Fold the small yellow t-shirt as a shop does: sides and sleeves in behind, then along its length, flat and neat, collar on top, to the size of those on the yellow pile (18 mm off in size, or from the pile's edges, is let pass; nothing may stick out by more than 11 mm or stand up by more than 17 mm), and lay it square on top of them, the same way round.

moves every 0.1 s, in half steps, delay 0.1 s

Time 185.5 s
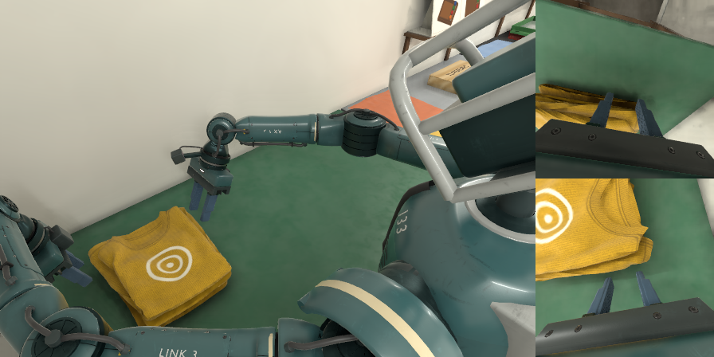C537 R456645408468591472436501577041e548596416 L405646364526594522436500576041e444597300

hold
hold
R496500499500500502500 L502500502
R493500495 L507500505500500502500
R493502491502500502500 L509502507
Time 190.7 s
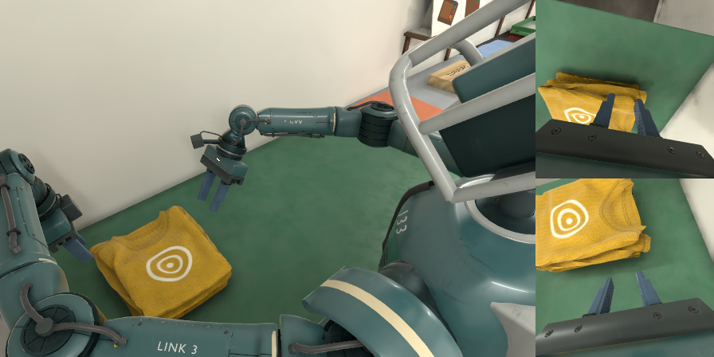C537 R463639411456582463435500576041e563599431 L410630367515598512440499580035e444588300

R529498516486500514500 L533474527492510511500
R529498516486500514500 L535476529492508511500
R526500514488500514500 L535482529492508511500
R524502512490500514500 L533484527493508509500e505482519
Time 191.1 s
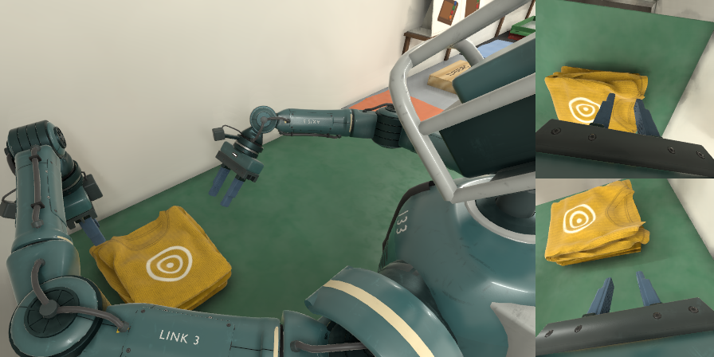C537 R469638415447572456436500577041e573605437 L417624373506600505445499584035e445585304

R520502509492500511500 L528488522495508507500
R515502508491500507500 L521490519497506507500
R511500506495500505500 L514494514497504505500
R507502503496500503500 L509496509
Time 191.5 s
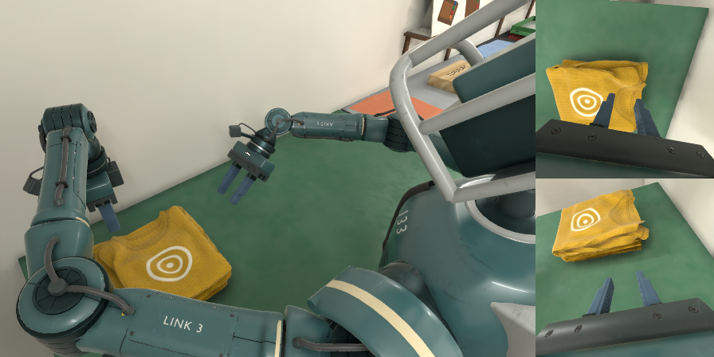C537 R473639417442565451436500577041e579609439 L422622377500600501450499586035e446583307

R502500502
L502500502
hold
hold
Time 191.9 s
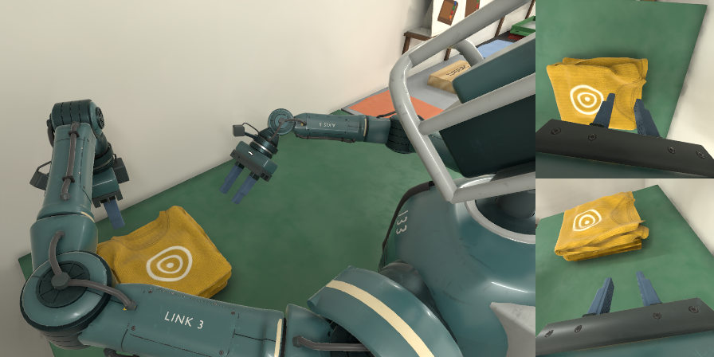C537 R473639417442565451436500577041e580610439 L423621378500600501450499587035e446583308

L500500500500502500503
L500500502
L503500506500506502495
L503500508500508502500
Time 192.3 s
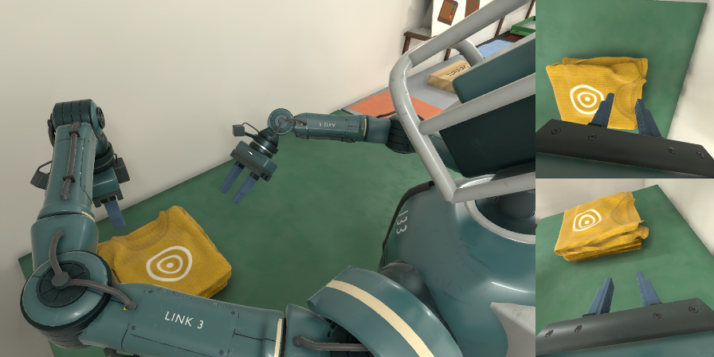C537 R473639417442565451436500577041e580610439 L423621378500600501451499587038e446583308

L505500509498512502500
L508498513498514502500
L510498515498518502500
L511498517501520504500
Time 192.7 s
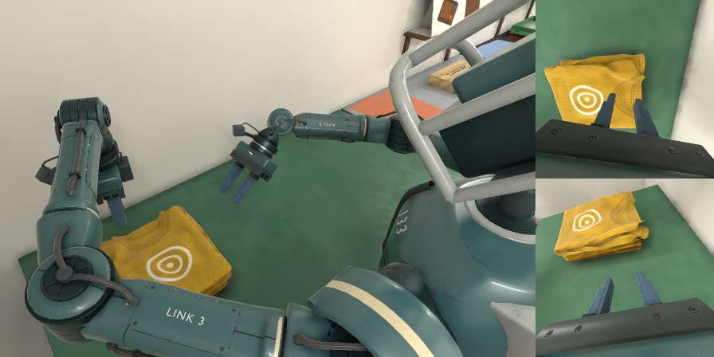C537 R473639417442565451436500577041e580610439 L425621381498600500460499591033e447582311

L511500519501522504500
L512500522501524504500
L512500524499528504500
L514500524499528504500
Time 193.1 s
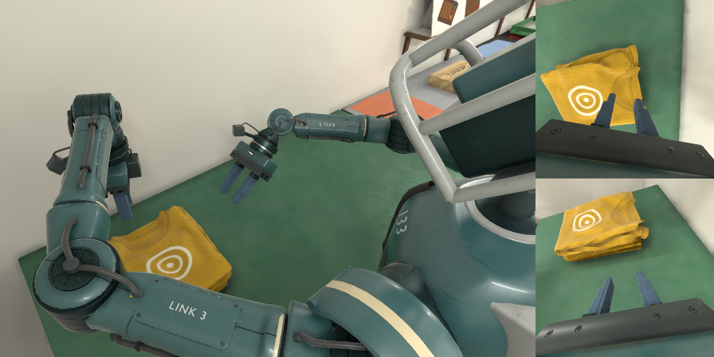C537 R473639417442565451436500577041e580610439 L427621385495600501476498597033e447582314

L514502526499530504500
L514502526499532504500
L514504526499532504500
L512504528499532506500e508494515
